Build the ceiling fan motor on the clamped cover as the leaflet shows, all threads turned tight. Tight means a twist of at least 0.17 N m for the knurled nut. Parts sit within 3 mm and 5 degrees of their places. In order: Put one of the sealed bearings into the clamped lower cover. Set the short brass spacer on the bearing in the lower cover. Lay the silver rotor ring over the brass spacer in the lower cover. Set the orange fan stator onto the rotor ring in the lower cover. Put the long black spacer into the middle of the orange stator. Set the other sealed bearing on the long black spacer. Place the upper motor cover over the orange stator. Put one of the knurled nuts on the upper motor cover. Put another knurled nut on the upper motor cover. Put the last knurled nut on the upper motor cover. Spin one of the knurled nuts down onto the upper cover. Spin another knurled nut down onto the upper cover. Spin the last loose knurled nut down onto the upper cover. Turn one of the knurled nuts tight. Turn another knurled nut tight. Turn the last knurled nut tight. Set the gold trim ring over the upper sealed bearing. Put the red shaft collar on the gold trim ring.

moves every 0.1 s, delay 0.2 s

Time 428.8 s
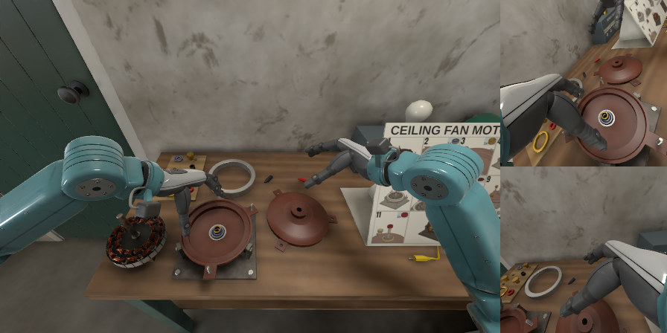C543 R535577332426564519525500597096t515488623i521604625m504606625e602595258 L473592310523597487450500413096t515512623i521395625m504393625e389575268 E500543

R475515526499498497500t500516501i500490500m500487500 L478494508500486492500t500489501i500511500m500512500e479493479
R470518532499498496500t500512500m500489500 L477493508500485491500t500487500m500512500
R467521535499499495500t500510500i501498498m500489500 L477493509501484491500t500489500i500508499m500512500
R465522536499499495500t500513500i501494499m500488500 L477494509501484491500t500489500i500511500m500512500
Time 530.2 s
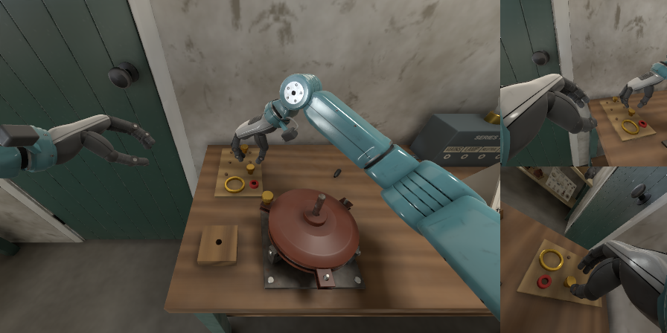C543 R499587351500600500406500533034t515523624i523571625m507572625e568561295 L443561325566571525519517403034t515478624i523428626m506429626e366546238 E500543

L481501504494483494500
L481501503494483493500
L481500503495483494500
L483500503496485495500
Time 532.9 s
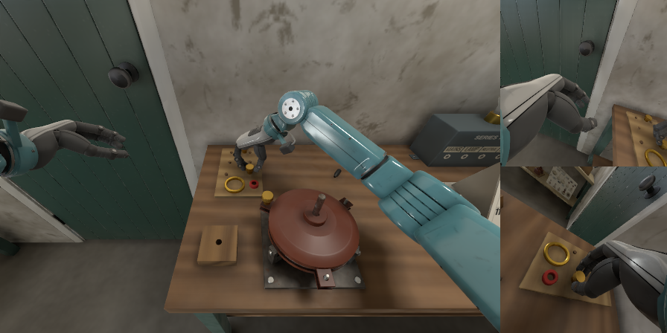C543 R499595351500600500406500534021t515528624i524564625m507563625e569565294 L429561328562564544558500419034t515478624i523428626m506429626e365543234 E500543

Rt500511498i500494499m500498499
hold
Rt500508498i499496499
Rt501509498m499497499
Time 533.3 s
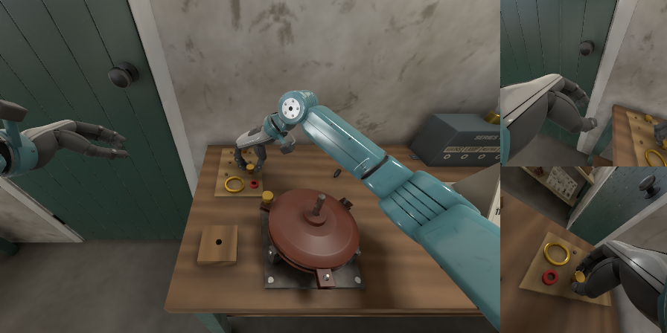C543 R499595351500600500406500534019t515528624i524563626m507562625e569565294 L429561328562564544558500419034t515478624i523428626m506429626e365543234 E500543

Rt502510497i499495498m499496498
hold
Rt502512497i499493498m500494498
R500499500t501512497
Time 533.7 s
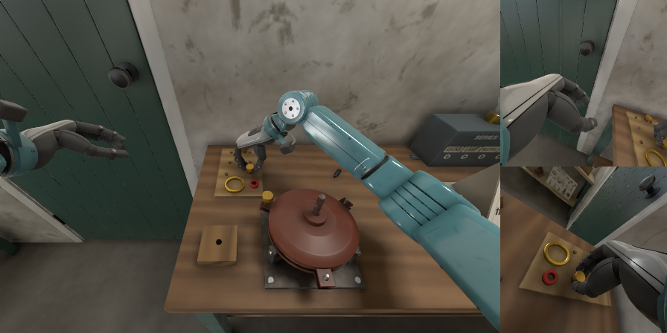C543 R499595351500600500406500534018t515529624i524563625m506562625e569565294 L429561328562564544558500419034t515478624i523428626m506429626e365543233 E500543

R501491499
R502481498500499500500
R509471494500496500500t501513497i499492498
R516464488500494500500
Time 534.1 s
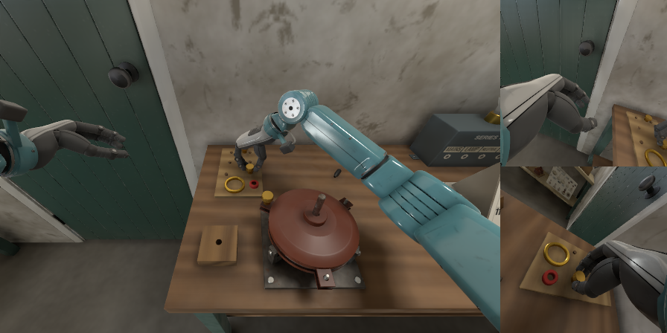C543 R499593350500600500406500533018t515529624i524563625m506562625e569563294 L429561328562564544558500419034t515478624i523428626m506429626e365543233 E500543

R522461483500492500500e521484501
R526461480500490500500t502515496m500493497
R530464477500488500500t502516495i499492497
R533469474499487500500 L500499500
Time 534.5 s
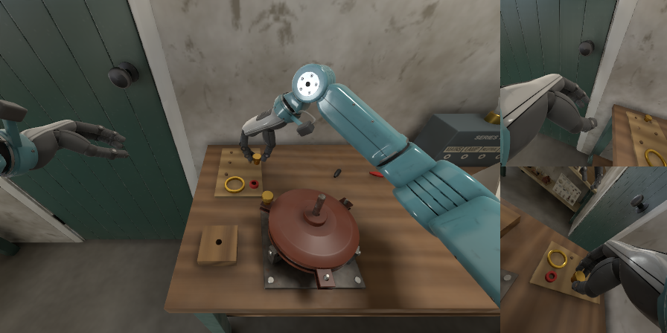C543 R505580346500600501403500526018t515529624i524562626m506562625e574559295 L429561328562564544558500419034t515478624i523428626m506429626e365543233 E500543

R536478472499485500500
R539487470499484500500
R541495468499483500500
R542500468499483499500
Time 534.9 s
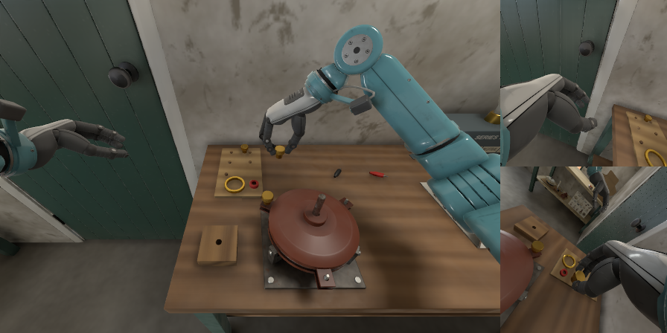C543 R518567336499600501400499508017t515530624i524562625m507562625e585555293 L429561328562564544558500419034t515478624i523428626m506429626e365543233 E500543

R542506468499484499500
R541509468499484500500e534503477
R538511470500484500500e535499475
R533513474500486500500e529500477
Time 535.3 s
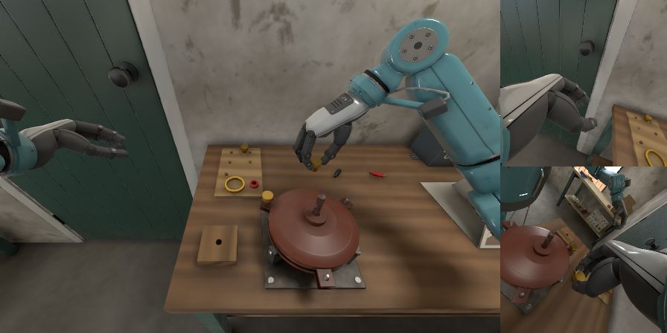C543 R536567322500600501401500484017t515530624i524562625m507562625e598558286 L429561328562564544558500419034t515478624i523428626m506429626e365543233 E500543

R522516483499491500500
R511516492499496500500
R504510497
R501504499
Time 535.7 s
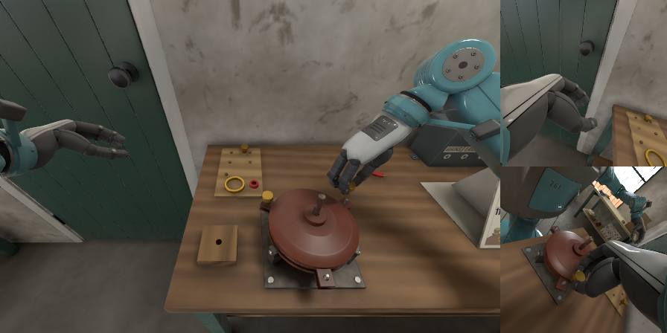C543 R549572312499600501406500466017t515530624i524562625m507562625e610559277 L429561328562564544558500419034t515478624i523428626m506429626e365543233 E500543

hold
hold
Rt503515496i498491498m499492497
hold
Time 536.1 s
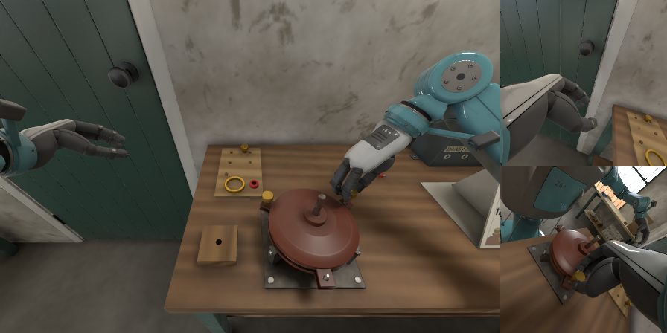C543 R550575311500600500406500465017t515530624i524562625m507562625e611560275 L429561328562564544558500419034t515478624i523428626m506429626e365543233 E500543

hold
R500501500500503500500
R500503500500508500500
R500504500500513500500
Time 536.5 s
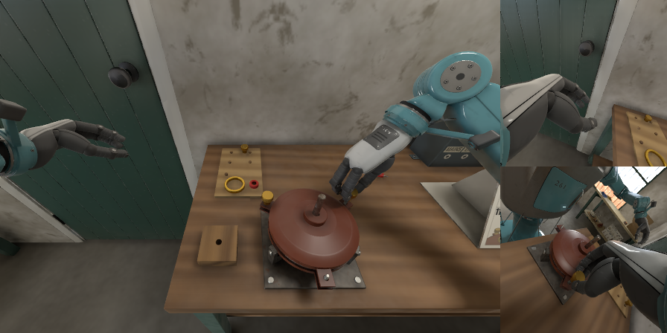C543 R550575311500600500406500467017t516529624i524562626m506561625e611560275 L429561328562564544558500419034t515478624i523428626m506429626e365543233 E500543

R501504500500517500500
R501504500500519500500
R500504500500518500500
R500503500500511500500
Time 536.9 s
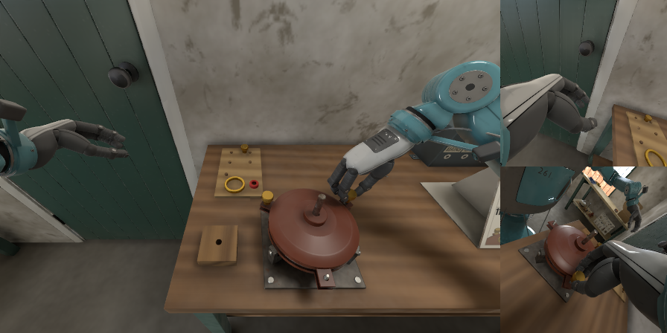C543 R550577311500600500401500489017t516529624i524562626m506561625e615561270 L429561328562564544558500419034t515478624i523428626m506429626e365543233 E500543

hold
R500500500500501501500
hold
hold
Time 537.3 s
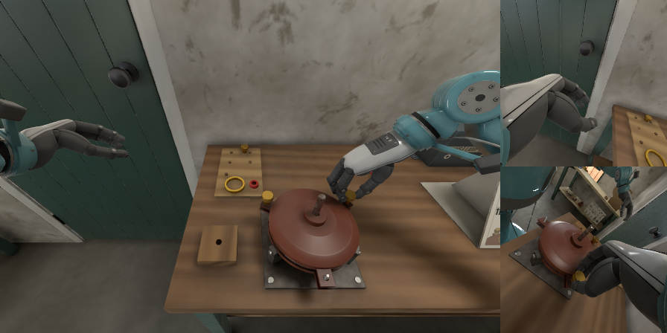C543 R550577311500600500400500499017t516529624i524562626m506561625e617561268 L429561328562564544558500419034t515478624i523428626m506429626e365543233 E500543

R500500500500513500500
R500501500500527499500
R500502500500533500500
R500502500500533500500
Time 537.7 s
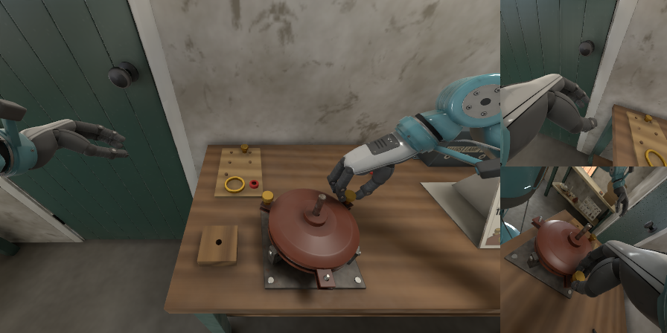C543 R550578311500600500402500518017t516529624i524562626m506561625e620561265 L429561328562564544558500419034t515478624i523428626m506429626e365543233 E500543

R500502500500534501500
R500501500500534501500t501517495m500494497
R500501500500534500500
R500501500499533500500
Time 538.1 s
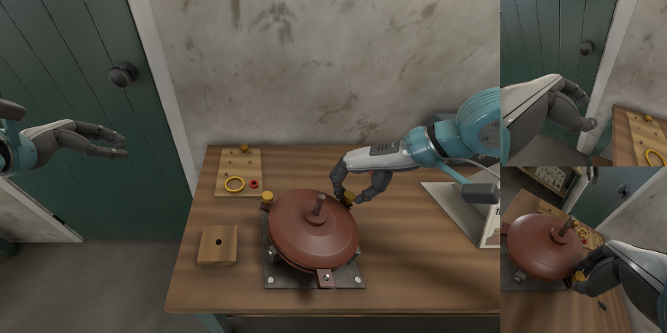C543 R551578312500600501418500557017t515529625i524562626m506560625e623559260 L429561328562564544558500419034t515478624i523428626m506429626e365543234 E500543

R500501500500533501500
R500500500500532501500
R500500500500521500500t504516495
hold
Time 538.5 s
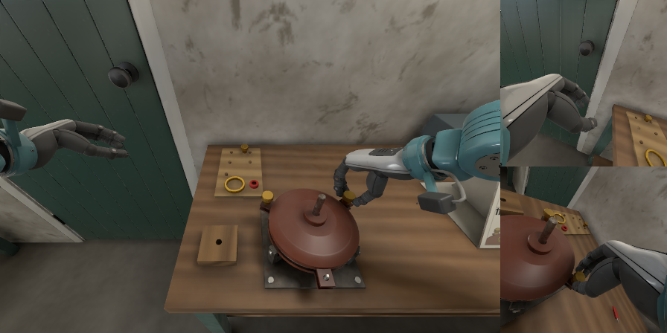C543 R551578311499600501458499591017t514529624i524561626m506561625e623559261 L429561328562564544558500419034t515478624i523428626m506429626e365543234 E500543

L500500500
hold
hold
Rt502508498i499496499m500497499 L509503507500504503500e503505513
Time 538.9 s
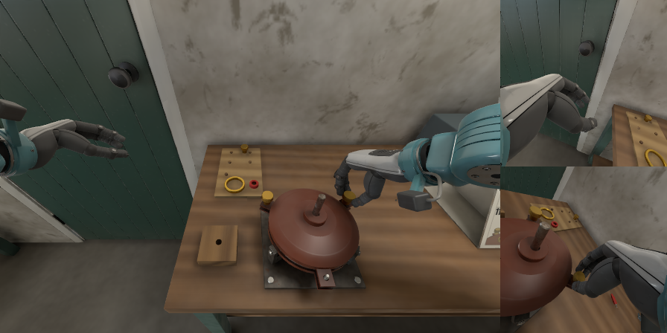C543 R551578311500600500465499594017t514529624i524561626m506561625e622559263 L429561328562564544558500419034t515478624i523428626m506429626e365543234 E500543

Rt500501500i500500501m500500501 L518507514500508507500
R500500500t500499500i500501500m500501500 L525509519500512510500
R500498500t500499500i500502500m500502500 L528511520499513511500
R500490500t500498500i500502499m500502499 L530511522499514512500
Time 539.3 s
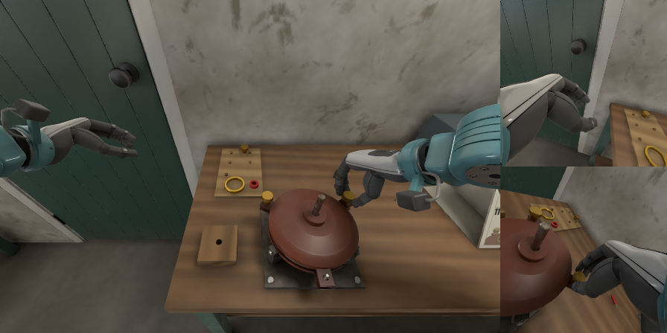C543 R551579312500600500465499594020t514528625i524563626m507562626e622559263 L436564333561570538549504413034t515478624i523428626m506429626e368548243 E500543

R500481501500501501500t500498500i500503500m500503500 L530511522500514512500
R503478503500504504500t501493500i500508500m500507500 L530510522500514512500
R507481505501507507500t501496500i500507500m500507500 L530511522500513512500
R510487507501510510500 L531510522500513512500
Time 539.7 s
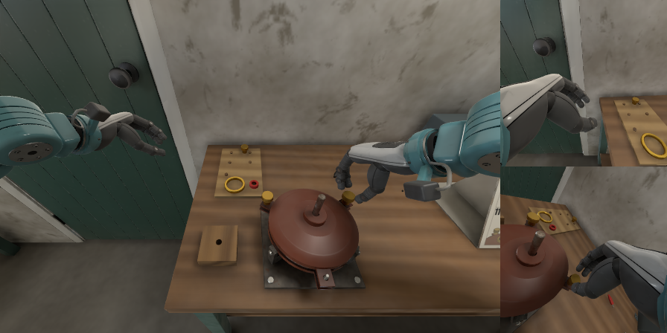C543 R551572312498600500467499594027t514525625i524567626m507566625e621557264 L448569342554580525529510405034t515478624i523428626m506429626e376555260 E500543

R511493508501512512500 L531511521500514512500e526499533
R511496508502513513500 L530511521500514512500
R512496508502513513500 L530511522500514512500
R511496508502513513500e511494479 L531510522500513512500
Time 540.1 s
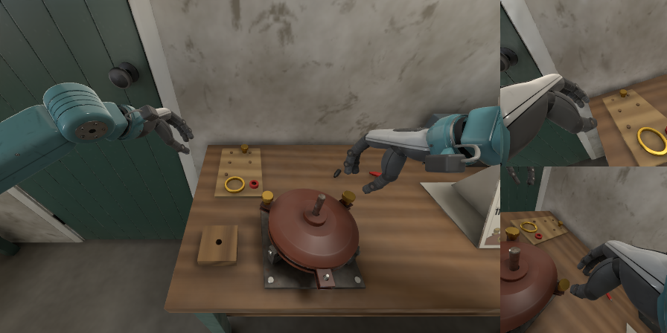C543 R554568315484599503481494598034t515522624i524571626m507571625e624556260 L459573350545588515510512401034t515478624i523428626m506429626e384555271 E500543

R511496509502513513500 L531511521500513512500
R511496508502513513500 L531511521500514512500
R511497508502513513500 L531511521500514512500
R511497508502512513500 L531511521500514511500
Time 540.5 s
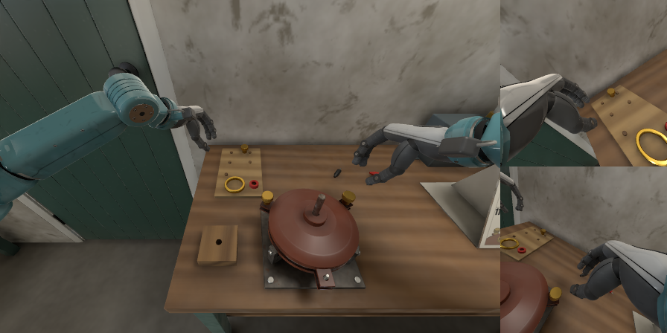C543 R559566319465593511504489599034t515522624i524572626m507571625e630554250 L473579360529596506485510402034t515478624i523428626m506429626e402554286 E500543

R511497508502512513500 L531512521500513511500
R511497508502513512500 L531511521500513512500
R511497508502513512500 L530511521500513512500
R510496507502513513500 L527510520500512511500
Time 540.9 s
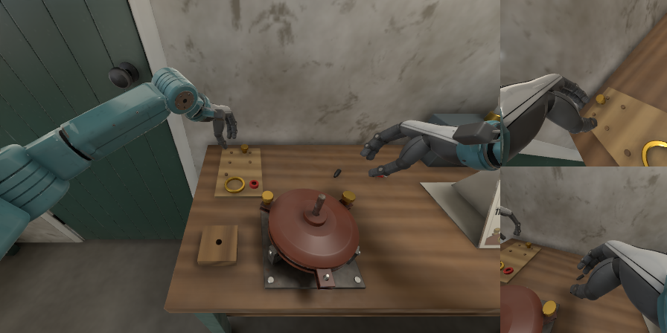C543 R562565323453586520522489597034t515522624i524572626m507571625e632552244 L484583367515599501467506406034t515478624i523428626m506429626e415551292 E500543

R510496507502513513500 L522509516501510509500
R510497508502513513500 L513505509501506505500
R510497508502512513500
R509497507501512512500
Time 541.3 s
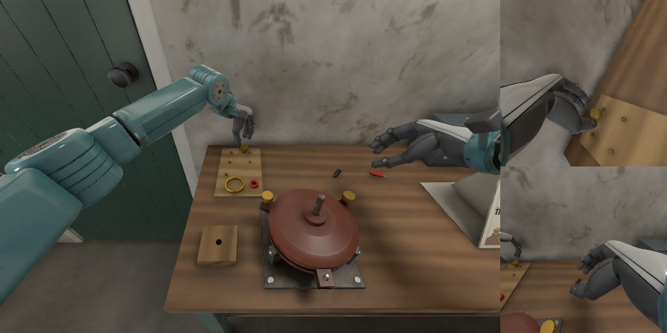C543 R567563327441574533544494590034t515522624i524572626m507571625e634548238 L494588375500600499451499413034t515478624i523428626m506429626e438547297 E500543

R508497506501511511500
R505499504501507507500
hold
hold
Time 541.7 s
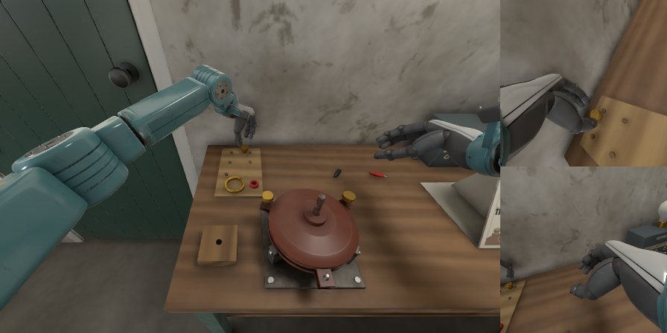C543 R570561330436564543556500583034t515522624i524572626m507571625e635547235 L494588375500600500451500413034t515478624i523428626m506429626e438547297 E500543

hold
L500509500
L500517500
L500520500
L500517500
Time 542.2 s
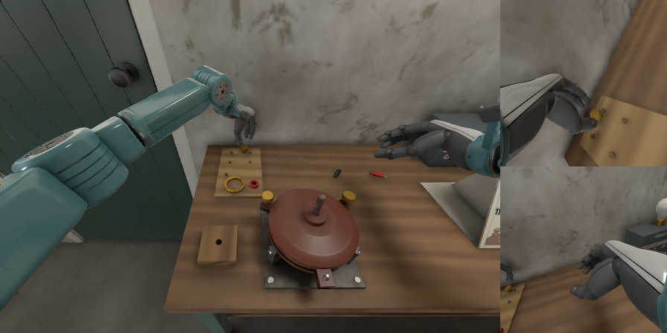C543 R570561330437564544557500582034t515522624i524572626m507571625e635547235 L494590375500600500451500413034t515478624i523428626m506429626e438549297 E500543

L500510500
L500504500
hold
hold
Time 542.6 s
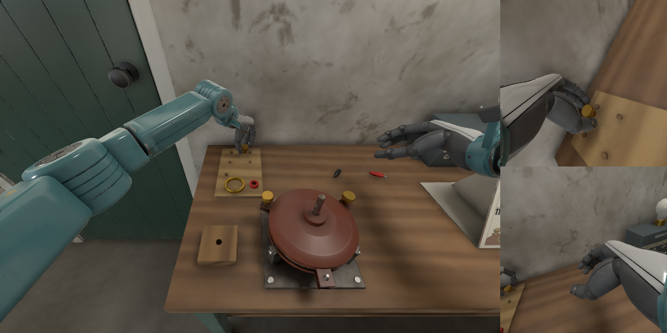C543 R570561330437564544557500582034t515522624i524572626m507571625e635547235 L494595375500600500451500413034t515478624i523428626m506429626e438551296 E500543

Lt500494500i500507500m500505500
hold
Li500507500m500506500
L500500500t500495500i500507500m500506500
Lt500496500i500507500m500506500
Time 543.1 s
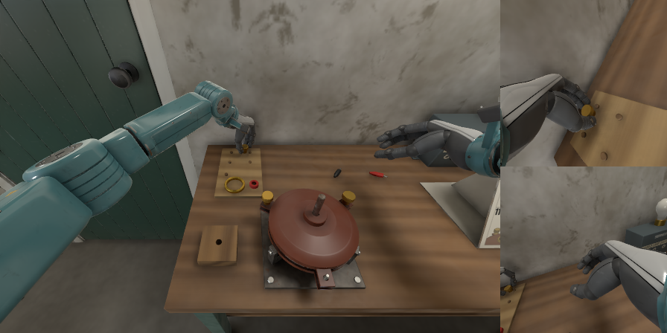C543 R570561330437564544557500582034t515522624i524572626m507571625e635547235 L494596375500600500451500413023t515473624i523435626m506433626e438551296 E500543

Lt500501500i500502500m500506500
Lt500496499i500504499m500502499
Lt501489497i499506498m500503498
Lt501483495i499508497m500504497
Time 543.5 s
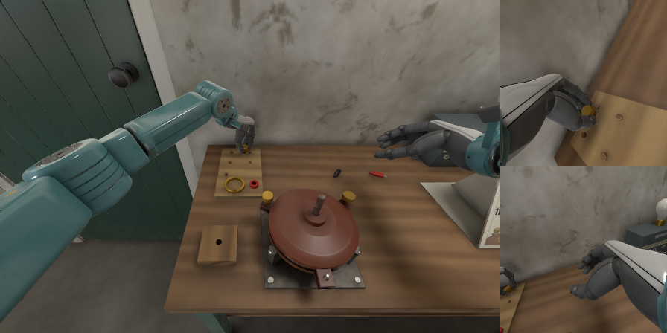C543 R570561330437564544557500582034t515522624i524572626m507571625e635547235 L494595375500600500451500413019t515473625i524439626m506438626e438551296 E500543

hold
Li499508497m500506497
Lt502485496i498509497
Lm500507497
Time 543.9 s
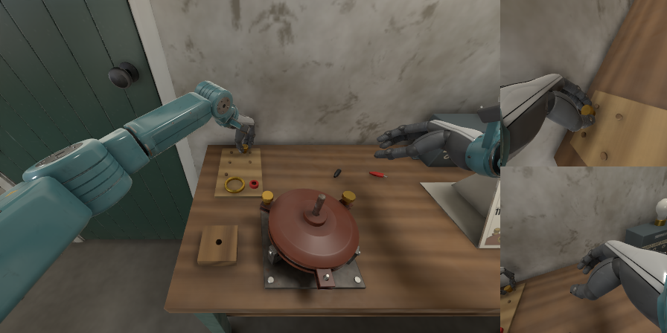C543 R570561330437564544557500582034t515522624i524572626m507571625e635547235 L494596375500600500451500413017t515470624i524439626m506438625e438552296 E500543

hold
hold
L500490499
L498480497500501500500e492488502
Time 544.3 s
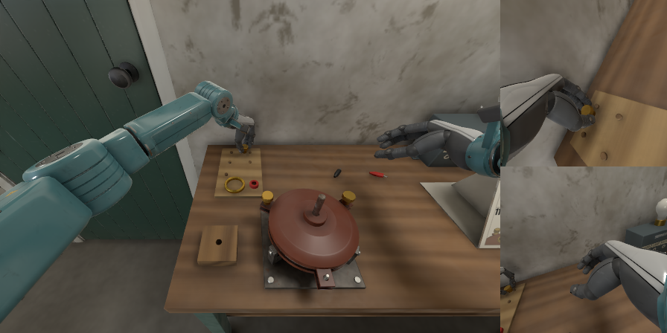C543 R570561330437564544557500582034t515522624i524572626m507571625e635547235 L494596375500600500451500413017t515471624i524439626m507438625e438552296 E500543

L490474486500502500500t503484496e474488500
L482474474500503500500
L477473464500504500500t503483495i499510497
L474474460499504500500
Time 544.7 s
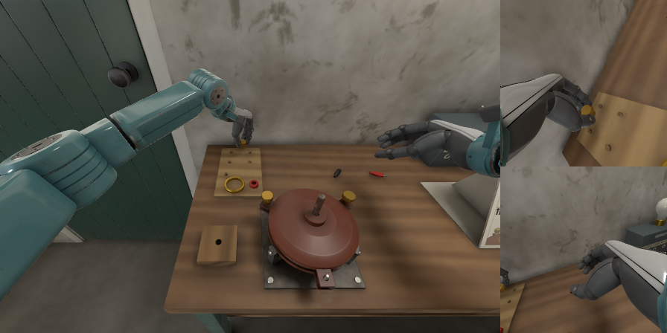C543 R570561330437564544557500582034t515522624i524572626m507571625e634547235 L491588371500600500450500414017t515471624i524439626m507438625e433548297 E500543

L473474459499504500500
L473475459499505500500
L473474459499505500500
L473475459499505500500e463490482
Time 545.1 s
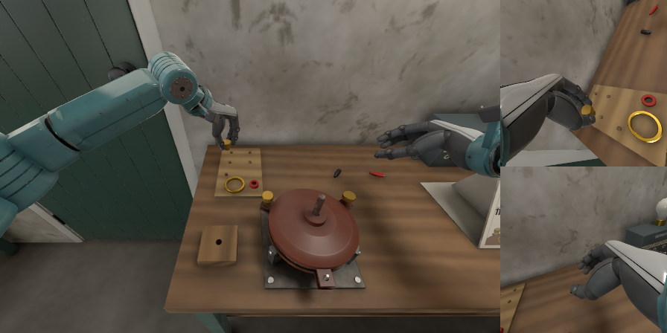C543 R570561330437564544557500582034t515522624i524572626m507571625e635547235 L480575353500600501444501417017t516470624i525439626m507438625e409546291 E500543

L474475459499505500500e465489480
L475476461499504500500
L479479467499504500500
L484485476499503500500
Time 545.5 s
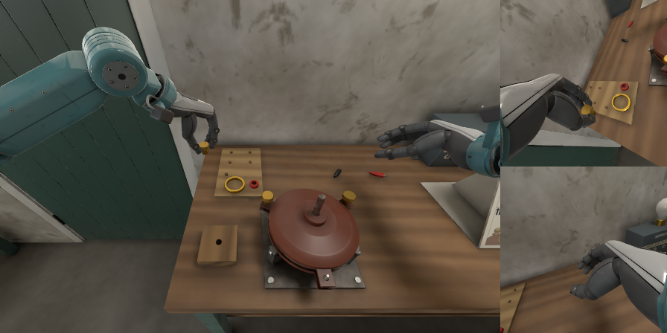C543 R570561330437564544557500582034t515522624i524572626m507571625e635547235 L469565336500600500439501421017t516470624i525439626m507438625e395542282 E500543

L491492487
hold
hold
hold
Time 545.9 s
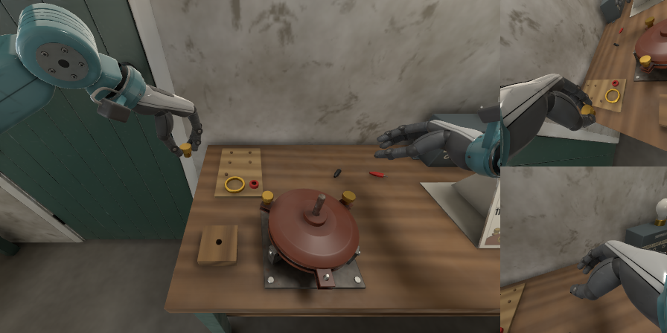C543 R570561330437564544557500582034t515522624i524572626m507571625e635547235 L465561329500600500437500423017t516470624i525439626m507438625e390541279 E500543

R500498500 L500498500
R500494500e499498500 L500493499e502498500
R500488499e499496500 L500487499e504495499
R500482498501500500500e498495500 L500482499e505490497
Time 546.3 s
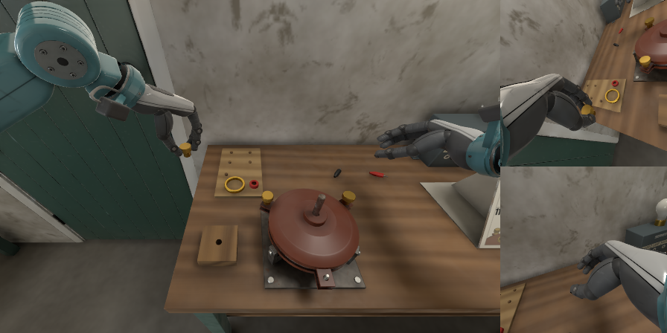C543 R570561330437564544557500582034t515522624i524572626m507571625e634547236 L465561329500600500437500423017t516470624i525439626m507438625e390541279 E500543

R500478499e497495501 L500479499501500500500e506487496
R500474500e496493503 L500474499e507483496
R500474500e495492503 L500473499e507481497
R500477500e495491502 L500476500e506481496
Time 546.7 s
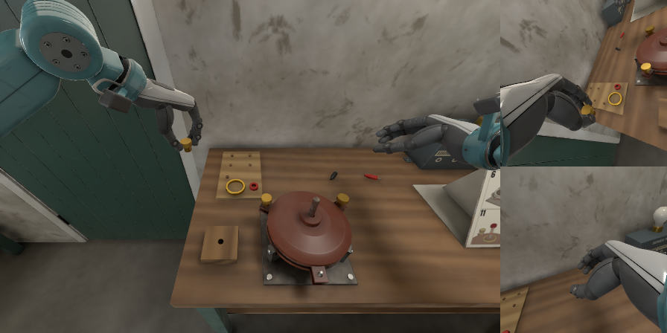C543 R570560333437564544557499582034t515522624i524572626m507571625e634552239 L465560332500600500437500423017t516470624i525439626m507438625e392544282 E500543

R500479500e496489501 L500480500e505482495
R500479500e496488501 L500479500e505481495
R500480500e496488500 L500480500e505482495
R500479500e495487500 L500479501e505481495
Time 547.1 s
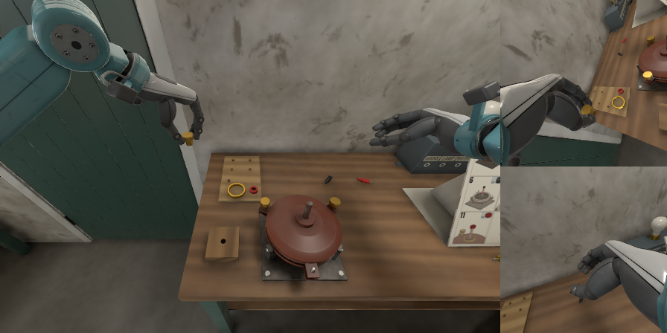C543 R570559338437564544557500582034t515522624i524572626m507571625e631557245 L465559337500600500437500423017t516470624i525439626m507438625e395545285 E500543

R500479500e495486500 L500479500e505480495
R500478500e495485500 L500478500e505479495
R500477500e495484501 L500476500e505478496
R500478500e496485500 L500478500e505480496
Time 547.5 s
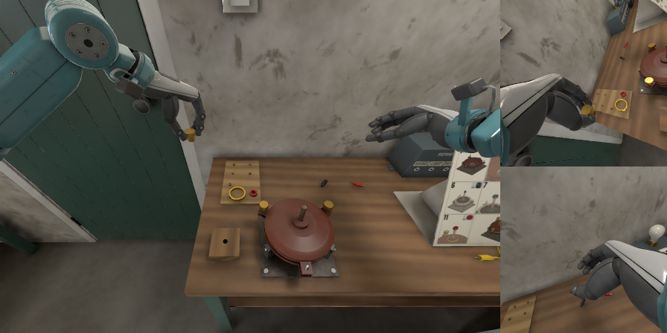C543 R570560342437564544557499582034t515522624i524572626m507571625e630561249 L464559341500600500437500423017t516470624i525439626m507438625e397547287 E500543

R500480500e496485500 L500480500t504483495i497511496m499507498e505481496
R500480500e495485500 L500480501e505481496
R500479500e495484500 L500478501e505480496
R500479501e495484500 L500478500e505480496
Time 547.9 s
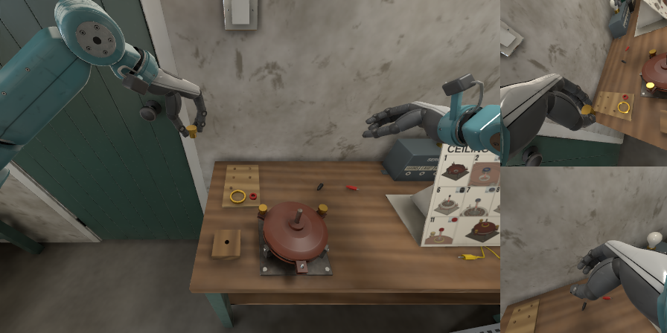C543 R570560346437564544557500582034t515522624i524572626m507571625e627564254 L464560346500600500437500423017t517471624i524439626m506439625e399547289 E500543

R500480501e495484500 L500480500e505481496
R500480501e495485500 L500480501t501483495m500505498e505481497
R500480500e494486501 L500480501e506482497
R500483500e494487500 L500482500e506484497
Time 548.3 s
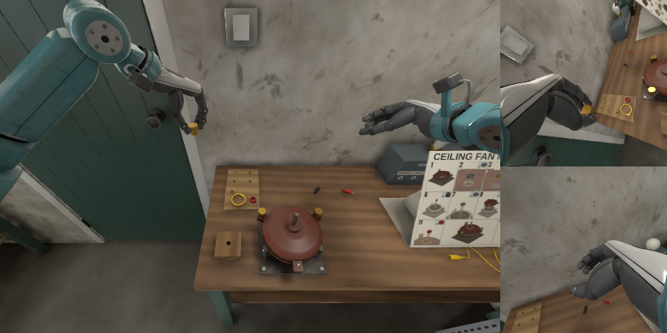C543 R569561350437564544557499582034t515522624i524572626m507571625e625566257 L464560350500600500437500423016t518471624i524439626m506439625e401548291 E500543

R500487500e494488499 L500487500e505487497
R500493501499500500500e495495500 L500494501e504494498
Re496501502 Le504499500
L500500501499500500500t500483495
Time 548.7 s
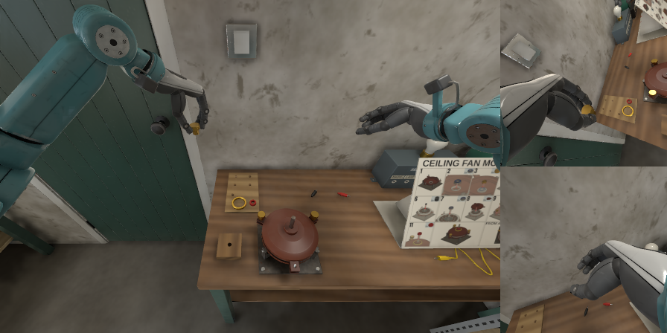C543 R569563353437564544557500582034t515522624i524572626m507571625e623570260 L464563352500600500437500423017t517471624i524439626m506439625e403551293 E500543

hold
hold
L500499499
L501500499
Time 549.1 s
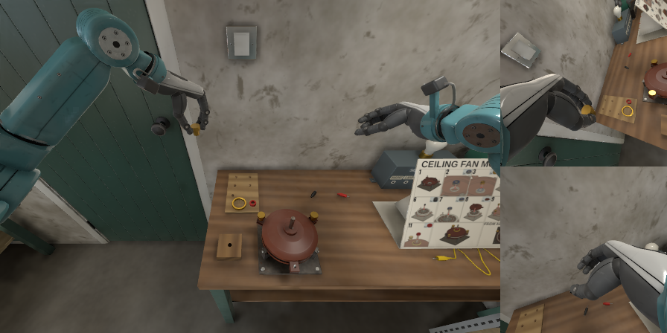C543 R569563353437564543557500582034t515522624i524572626m507571625e622571260 L464563352500600499437500423017t516471624i524439626m506439625e404552292 E500543

L506505495
L512511489
L521520482
L527526477
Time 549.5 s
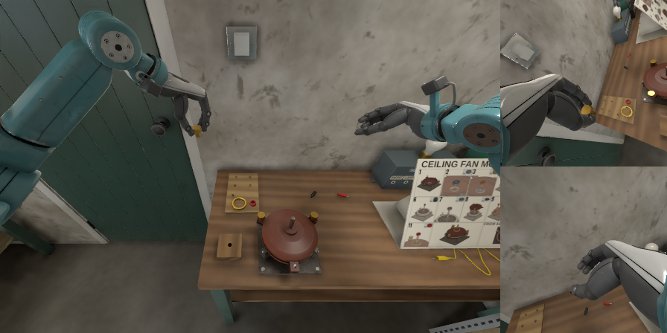C543 R569563353437564543557500582034t515522624i524572626m507571625e622571260 L466564351500600499437500423017t516471624i524439626m506439625e404552292 E500543

L531530473
L533531472
L533531471
L533531471
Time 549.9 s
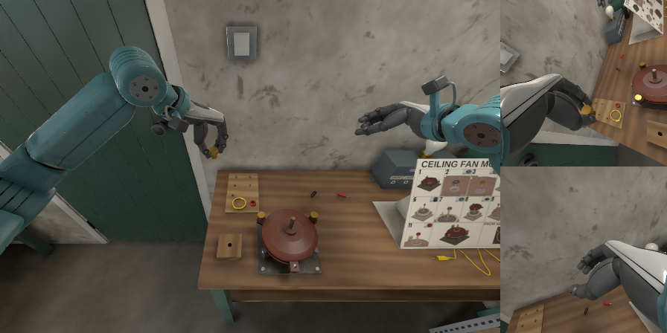C543 R569563353437564543557500582034t515522624i524572626m507571625e622571260 L479577340500600500437500423017t516471624i524439626m506439625e406561292 E500543

L532531472
L533531472
L533531472
L532531472
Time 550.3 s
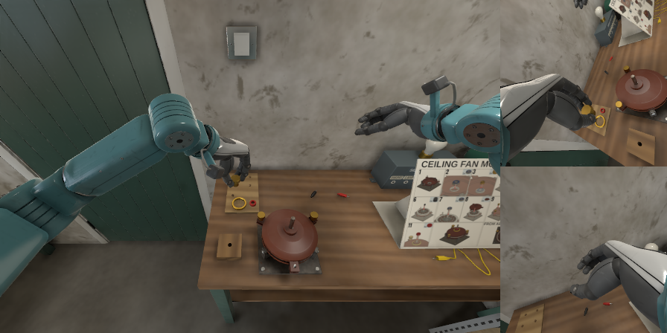C543 R569563353437564543557500582034t515522624i524572626m507571625e622570260 L493591328500600500437500423017t516471624i524439626m506439625e412570291 E500543

L532531472
L532531472t500483495i498510497
L533531472501501500500
L533531472
